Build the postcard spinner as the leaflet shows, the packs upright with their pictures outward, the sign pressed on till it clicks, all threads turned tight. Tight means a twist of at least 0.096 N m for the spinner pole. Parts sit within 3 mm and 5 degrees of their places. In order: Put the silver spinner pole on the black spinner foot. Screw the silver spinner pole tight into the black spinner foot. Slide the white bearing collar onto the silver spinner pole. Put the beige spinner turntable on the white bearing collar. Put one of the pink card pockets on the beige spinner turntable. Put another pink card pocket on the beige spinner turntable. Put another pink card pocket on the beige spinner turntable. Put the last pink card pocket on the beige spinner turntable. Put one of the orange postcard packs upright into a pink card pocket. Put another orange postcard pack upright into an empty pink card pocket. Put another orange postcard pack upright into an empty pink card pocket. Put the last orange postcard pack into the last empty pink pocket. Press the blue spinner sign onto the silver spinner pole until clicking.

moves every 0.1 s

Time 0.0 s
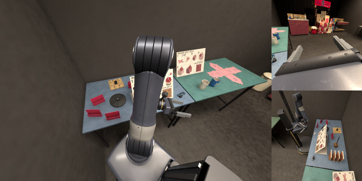C548 R570619320598507483487462409110e509533309 E454548

hold
B500496496
B500487486
B500475471
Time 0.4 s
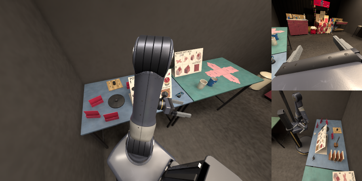C548 R570619320598506483487462408110e508533309 E454548

B500462458
B500452447
B499444437
B498440432
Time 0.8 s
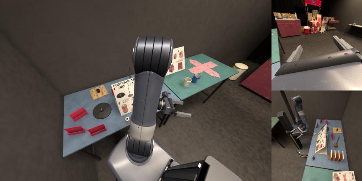C548 R570619320598506483487462409110e506533307 E454548

B498437429
B498437429
B498440432
B499445438
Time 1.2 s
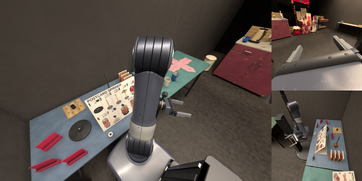C548 R570619320598507483487462409110e505533306 E454548

B499454449
B500465460
B500477473
B500489487
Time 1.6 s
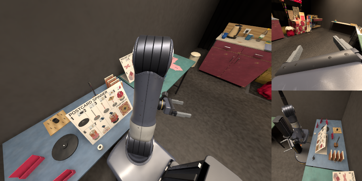C548 R570619320598507483487462409110e507533308 E454548

hold
hold
hold
hold
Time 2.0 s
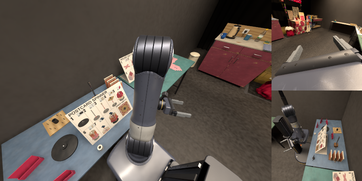C548 R570619320598507483487462409110e509533309 E454548

hold
E513501
E538503
E572506
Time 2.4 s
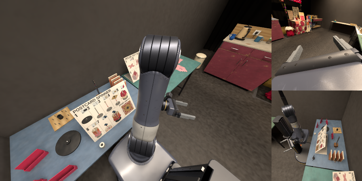C549 R577619314596507474479462410110e515533308 E459548

E604509
E627511
E637512
E632512
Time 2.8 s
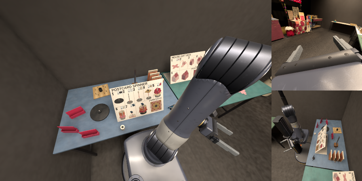C551 R608618262570507429436462433110e552532288 E489551

E612510
E581507
hold
hold
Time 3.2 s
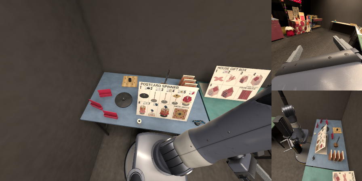C553 R612618223543507410417462458110e568532267 E509553

hold
hold
hold
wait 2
R498501511502498502460
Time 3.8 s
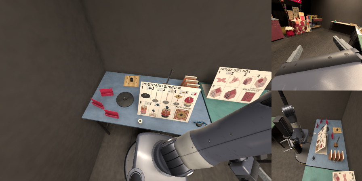C553 R612618222541507409417462459110e568532266 E510553

R497501524505495505460
R495501537508493508460
R494502545510492509460
R493503551511490510460
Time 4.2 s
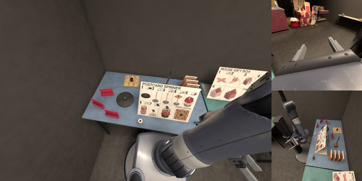C553 R610618239549523416427459446075e555528266 E510553

R493502553511490510460
R493501555511490510500
R493502556511490511500
R493502555511489511500
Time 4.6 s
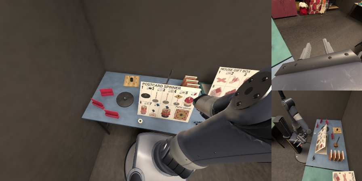C553 R606619263556544430443458429040e545527261 E510553

R493501555511489511500
R492500555511489511500
R492499556511489511500
R493499555511489511500
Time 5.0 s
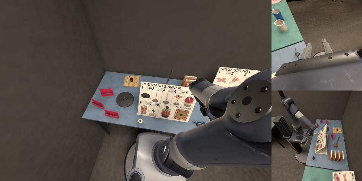C553 R603619284558561445460462416040e542526259 E510553

R493499556511489511500
R492498555510489511500
R492498556510489510500
R492498556510489511500
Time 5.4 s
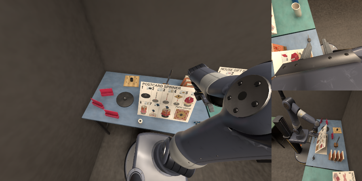C553 R599619308554577465480471406040e543527262 E510553

R492498556510489511500
R491497555509488511500
R490498555508488511500
R490499556507488510500
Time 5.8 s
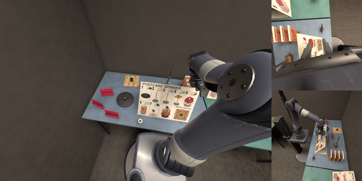C553 R594618335543589486503483402040e545528269 E510553

R490500555507488510500
R489501554506488511500
R489502554505488511500
R488503554504488510500
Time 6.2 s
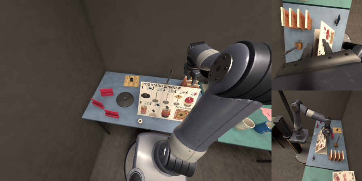C553 R588618359530595500523493403040e548531281 E510553

R488504553503489510500
R487505553501488510500
R487506552500488510500
R487506550499488509500
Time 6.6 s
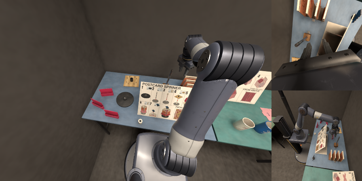C553 R582620381515599504540498408040e552538297 E510553

R487507549498488509500
R488507544497488509500
R490507536497490508500
R493506523498493506500
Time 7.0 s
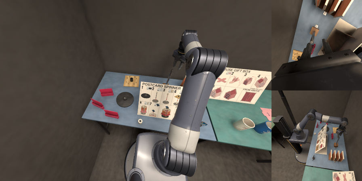C553 R577624399502600501555500416040e556552315 E510553

R496505512498495504500
R499501504
hold
hold
hold
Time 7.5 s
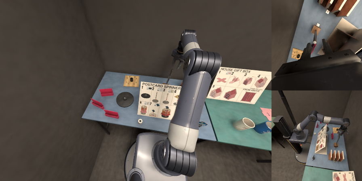C553 R576625401500600500557500418040e557556319 E510553

hold
hold
hold
R501498498
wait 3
R498504500
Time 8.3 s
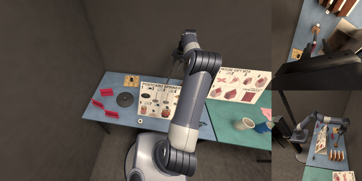C553 R576624401500600500557500418040e557556319 E510553

R495508500
R494510500500499500500
R494510500
R495512500
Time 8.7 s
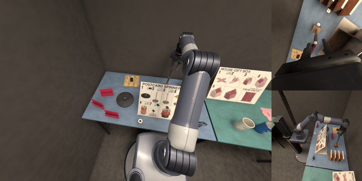C553 R574629402500600500558500419040e556557320 E510553

R496513500
R498518499
R500523499
R500522499
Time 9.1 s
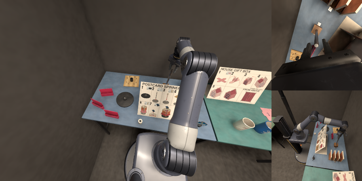C553 R573637402500600500558500419040e556558321 E510553

R500518499
R500509499
hold
hold
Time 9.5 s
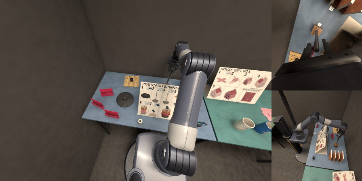C553 R573642402500600500558500418040e556559322 E510553

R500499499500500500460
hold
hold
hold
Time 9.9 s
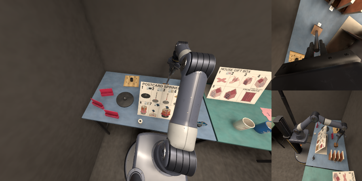C553 R573642402500600500558500418016e556559322 E510553

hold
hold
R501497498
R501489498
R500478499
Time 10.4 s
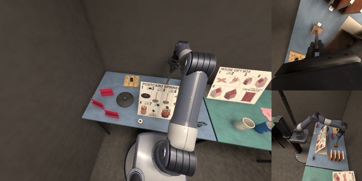C553 R573640402500600500558500419016e556559322 E510553

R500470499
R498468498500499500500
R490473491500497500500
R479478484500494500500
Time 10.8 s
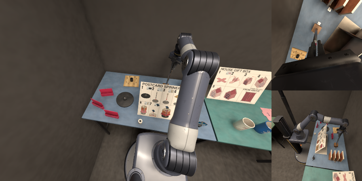C553 R571628401500600500560500420005e555555318 E510553

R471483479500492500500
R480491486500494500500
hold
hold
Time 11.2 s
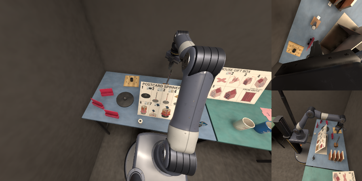C553 R564624396500600500566500425000e551549313 E510553

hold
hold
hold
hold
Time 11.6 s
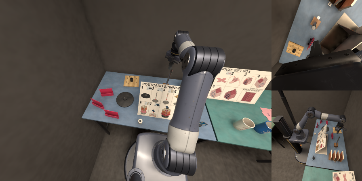C553 R564624396500600500566500425000e551549313 E510553

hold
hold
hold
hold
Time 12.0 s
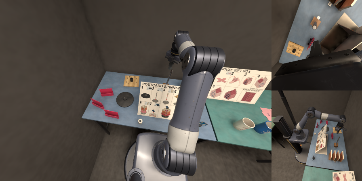C553 R564624396500600500566500425000e551549313 E510553

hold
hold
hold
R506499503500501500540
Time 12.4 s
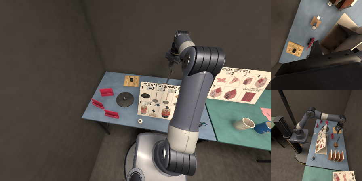C553 R564624396500600500566500425000e551549313 E510553

R513500507500502500500
R517503509500503500500
R516505509501503500500
R514509508501504500500
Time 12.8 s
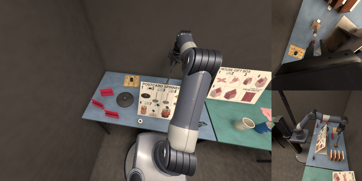C553 R570625400500600500563500422028e554553317 E510553

R512512506500504500500
R508516504500504500500
R504518502500503500500
R502520500
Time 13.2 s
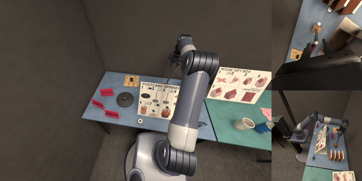C553 R573632402500600500558500419040e556557320 E510553

R501522499
R500521499
R500517499
R500509499
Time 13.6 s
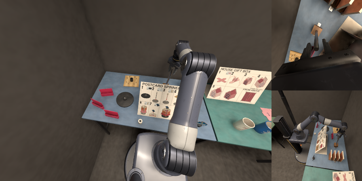C553 R573641402500600500558500419040e556559322 E510553

hold
hold
R500499499501500500460
hold
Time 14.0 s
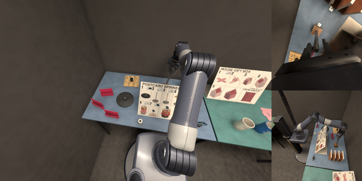C553 R573642402500600500558500419035e556559322 E510553

hold
hold
hold
hold
R500497499
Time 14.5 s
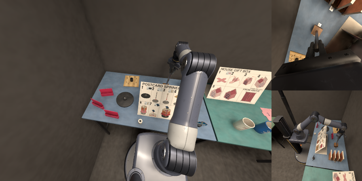C553 R573642402500600500558500419015e556559322 E510553

R500488499
R500477499
R500470498
R499467497
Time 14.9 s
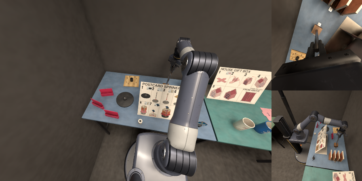C553 R573634402500600500558500419015e556557320 E510553

R494469494500499500500
R485473488500496500500
R472480480500493500500
R461485473500490500500
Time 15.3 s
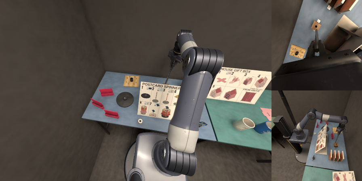C553 R567623397500600500563500422015e552550314 E510553

R455488472500487500500
R454491473500486501500
R453494476500485501500
R451497478500484500500
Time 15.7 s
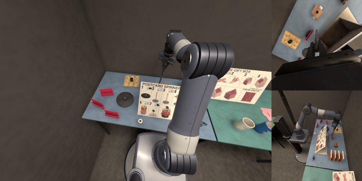C553 R547619386499600501577501437015e543541303 E510553

R450500482499483500500
R449503485499483500500
R449507489500483500500
R449509491500482501500
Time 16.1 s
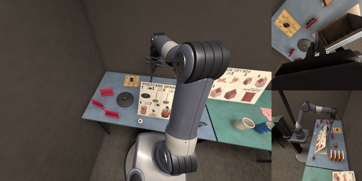C553 R524621380500600500591500458015e535538299 E510553

R449510492500482501500
R448510493500483500500
R448509492500484500500
R448509491500485501500
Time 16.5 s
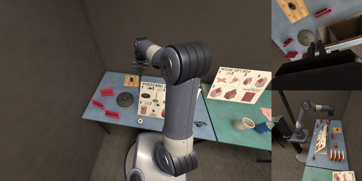C553 R502626377500600500599500484015e526540300 E510553

R450506489500486501500
R450505487500487500500
R454503486500490500500
R460502485500492501500
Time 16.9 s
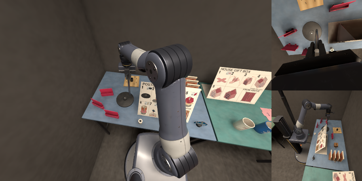C553 R480628372500600500600500502015e518542300 E510553

R471502487500494501500
R481501491
R491500496500499500500
hold
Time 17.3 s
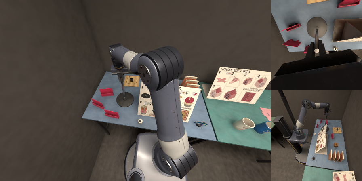C553 R471630368500600500600500508015e513543299 E510553

R501499499
hold
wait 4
R502499499
hold
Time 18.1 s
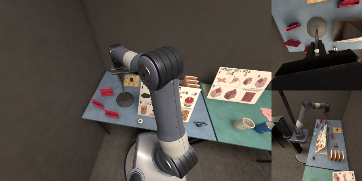C553 R471630368500600500600500508015e513543299 E510553

R502499499
hold
hold
R501503500
R501507501
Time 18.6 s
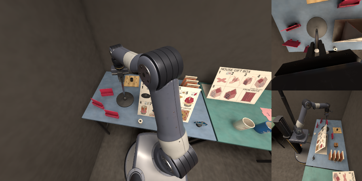C553 R471631368500600500600500508015e513543300 E510553

R502509500
R501509499
R500509498501500500500
R500508498
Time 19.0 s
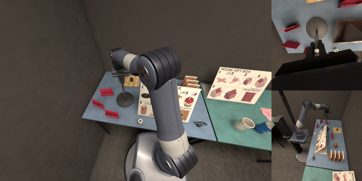C553 R471635368500600500600500508015e513544301 E510553

R501504498
hold
hold
R501501498500522500500
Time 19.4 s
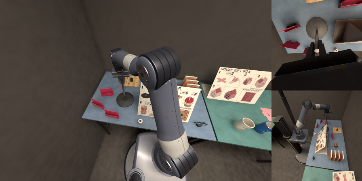C553 R471636368500600500600500504015e513544301 E510553

R501501498500544500500
R501502499500552501500
R501502499501554501500
R500501498501554501500
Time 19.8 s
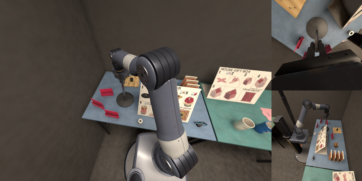C553 R471636368501600500574500433015e512544301 E510553

R500501499501554501500
R500501499501554502500
R501501499501554502500
R500501499501554502500
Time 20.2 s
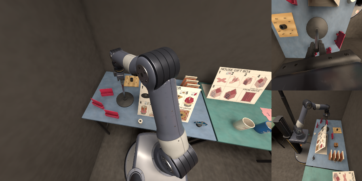C553 R471636368501600500504500400015e512544301 E510553

R500501499501554502500
R500501499502554502500
R500501499502554502500
R501501499502554501500
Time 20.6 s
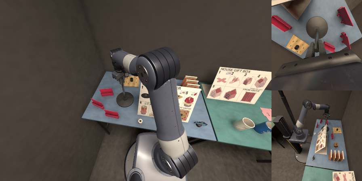C553 R471636368500600500431500427015e512544301 E510553

R501501499501554501500
R501501499501554501500
R501501499501554501500
R501501499501554501500
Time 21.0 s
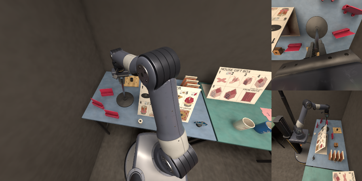C553 R471636368500600500400500498015e512544301 E510553

R501501499501554501500
R501501499501555501500
R501501499501555501500
R501501499501553501500
